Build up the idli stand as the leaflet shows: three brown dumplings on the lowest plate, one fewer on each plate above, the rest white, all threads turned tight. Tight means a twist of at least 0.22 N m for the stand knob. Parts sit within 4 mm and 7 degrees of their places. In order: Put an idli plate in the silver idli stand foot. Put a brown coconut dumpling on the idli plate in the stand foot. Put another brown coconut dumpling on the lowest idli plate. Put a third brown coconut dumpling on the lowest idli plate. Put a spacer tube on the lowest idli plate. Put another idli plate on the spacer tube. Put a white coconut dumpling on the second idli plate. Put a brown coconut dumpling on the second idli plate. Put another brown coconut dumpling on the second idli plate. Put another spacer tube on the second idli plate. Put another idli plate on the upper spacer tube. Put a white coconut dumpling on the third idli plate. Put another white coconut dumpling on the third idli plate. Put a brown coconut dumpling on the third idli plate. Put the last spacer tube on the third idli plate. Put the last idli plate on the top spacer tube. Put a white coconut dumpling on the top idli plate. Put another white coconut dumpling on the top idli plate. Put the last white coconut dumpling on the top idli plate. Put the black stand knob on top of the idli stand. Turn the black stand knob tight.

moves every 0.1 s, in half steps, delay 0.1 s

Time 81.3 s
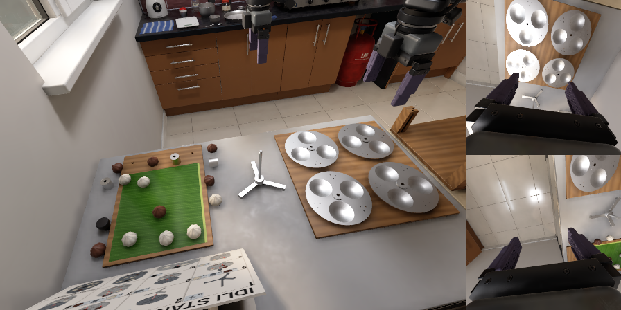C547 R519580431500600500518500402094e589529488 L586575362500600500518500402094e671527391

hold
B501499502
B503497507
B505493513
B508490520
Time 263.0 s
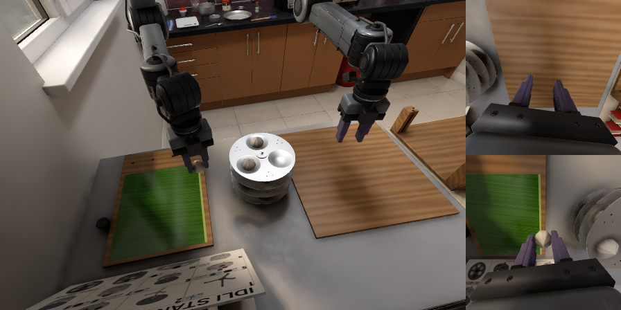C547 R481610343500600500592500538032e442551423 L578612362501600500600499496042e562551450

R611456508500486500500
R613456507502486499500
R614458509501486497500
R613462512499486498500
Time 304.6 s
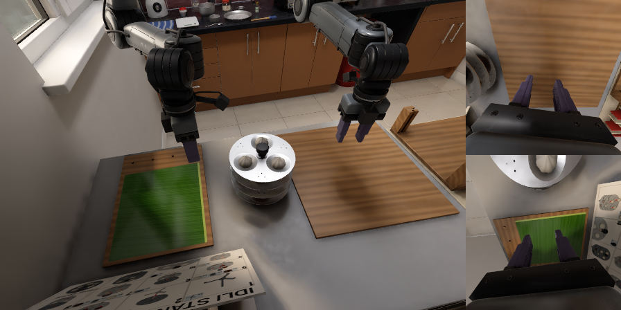C547 R473602345500600500524500403047e428550416 L578612362500600500600500496042e562551450

done
